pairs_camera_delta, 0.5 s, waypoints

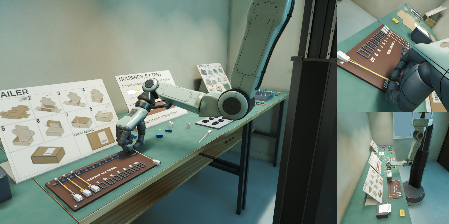R -137 147 829, -2 99 15, -67 10 -74, 0, tips 22 43 128, 25 69 131, 8 53 89, -13 48 79. Base. Camera 1157, -2 -96 -26

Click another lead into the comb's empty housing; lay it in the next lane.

position x=-1 y=-1 z=-1 rotation rx=+4.8 ry=-10.0 rz=+2.6 thumb thumb_x=+0 thumb_y=+0 thumb_z=+0 index index_x=+0 index_y=+0 index_z=-1 middle middle_x=+0 middle_y=+0 middle_z=+0 ring ring_x=+0 ring_y=+0 ring_z=+0 | base forward=+0 left=+0 turn_left=+0.0
